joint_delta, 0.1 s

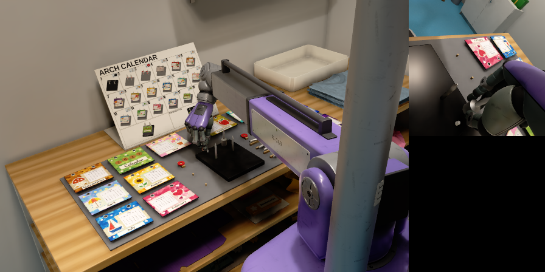R joints 20 84 264 28 -109 -129, 689 -156 66, 0 0 -100, -38 92 0, 10, tips 14 35 122, 24 61 122, 6 59 123, -8 29 65, -17 31 57. Torso joints 687. Base. Camera -244 536 785, 69 -51 -51, -63 -78 -6

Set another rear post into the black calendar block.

R509498511494500489490t501512496i499494499m500493497r500501498l500500501 B500500500
